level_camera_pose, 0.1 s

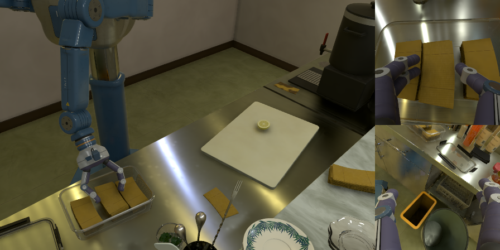R -750 651 735, 78 52 -36, -20 -33 -92, 126, tips 0 -75 146, 12 74 147, -12 74 147. L -205 756 663, 44 73 -52, -83 12 -54, 57, tips 0 38 145, 12 -36 147, -12 -36 147. Camera 816, 2 60 80, 100 -4 0
R312663434578552464480467408126t500500500i500500500m500500500 L449689416544573448417512446057t500500500i500500500m500500500

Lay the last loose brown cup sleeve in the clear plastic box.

L451685416543573447416512448062t500503500i500497500m500497500
